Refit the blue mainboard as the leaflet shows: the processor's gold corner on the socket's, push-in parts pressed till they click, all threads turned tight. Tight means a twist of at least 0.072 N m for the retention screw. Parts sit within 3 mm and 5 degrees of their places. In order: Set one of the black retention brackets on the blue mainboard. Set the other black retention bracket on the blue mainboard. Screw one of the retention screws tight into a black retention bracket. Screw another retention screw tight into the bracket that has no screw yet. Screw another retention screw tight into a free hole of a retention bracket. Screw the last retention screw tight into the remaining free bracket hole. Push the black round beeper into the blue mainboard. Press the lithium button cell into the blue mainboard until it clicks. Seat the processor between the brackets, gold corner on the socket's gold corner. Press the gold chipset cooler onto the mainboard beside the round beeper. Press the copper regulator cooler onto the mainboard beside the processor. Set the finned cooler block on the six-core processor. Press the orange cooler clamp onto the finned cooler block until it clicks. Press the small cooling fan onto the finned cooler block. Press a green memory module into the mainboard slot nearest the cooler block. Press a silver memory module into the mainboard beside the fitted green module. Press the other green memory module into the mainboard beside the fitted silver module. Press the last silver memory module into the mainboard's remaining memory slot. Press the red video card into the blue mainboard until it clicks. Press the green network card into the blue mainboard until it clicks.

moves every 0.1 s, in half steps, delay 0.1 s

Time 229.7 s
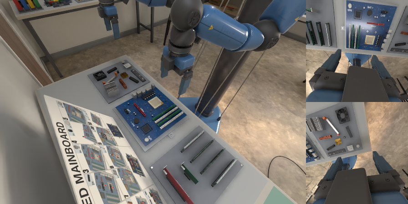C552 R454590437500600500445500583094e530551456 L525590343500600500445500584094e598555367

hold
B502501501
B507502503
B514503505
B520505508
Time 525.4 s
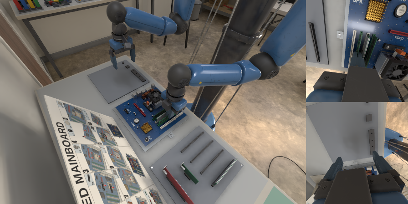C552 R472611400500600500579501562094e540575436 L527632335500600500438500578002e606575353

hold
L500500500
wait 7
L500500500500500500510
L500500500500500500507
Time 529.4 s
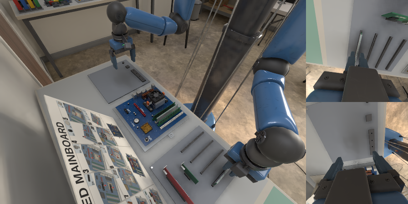C552 R472612400500600500579500562094e540575436 L574630279500600500437500578016e611575350

L497526499500502500500
L497526499
L500520500
L500510500
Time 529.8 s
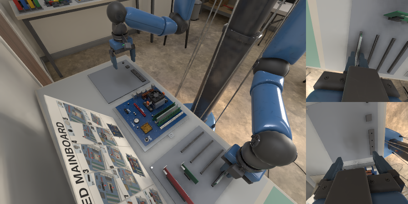C552 R472612400500600500579500562094e540575436 L574635278500600500438500579016e611575349

hold
hold
L500500500498500501484
hold
hold
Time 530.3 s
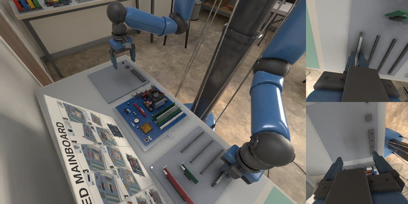C552 R472612400500600500579500562094e540575436 L574636279500600499438500578016e611575350

hold
hold
hold
hold
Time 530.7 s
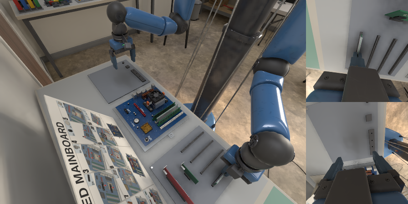C552 R472612400500600500579500562094e540575436 L574636278500600499438500579002e611575350

hold
L500478500
L497456503
L489444514
L476444530
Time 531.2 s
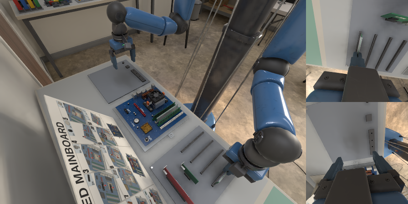C552 R472612400500600500579500562094e540575436 L573629279500600499438500578002e611575350

L459460551
L445482568501500502500
L435494577
L433498580
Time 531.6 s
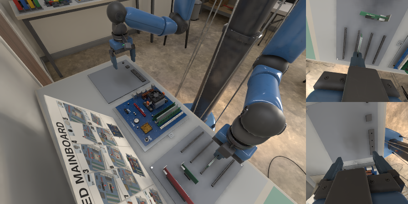C552 R472612400500600500579500562094e540575436 L561622293500600499438501578002e613575354

L433500582499500503500
L432502583
L431500581
L431500581502500504500
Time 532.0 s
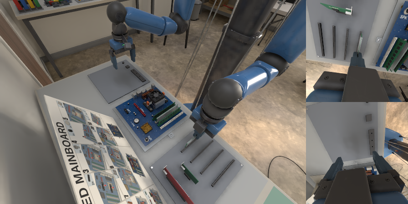C552 R472612400500600500579500562094e540575436 L546622311499600498438501578002e614575355

L433500580
L435502577499500503500
L444506566
L458510549501500502500
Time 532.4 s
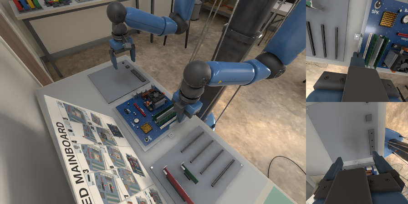C552 R472612400500600500579500562094e540575436 L534622326498600497438501578002e611575354

L475518527
L491524510
L499522503
L502516499
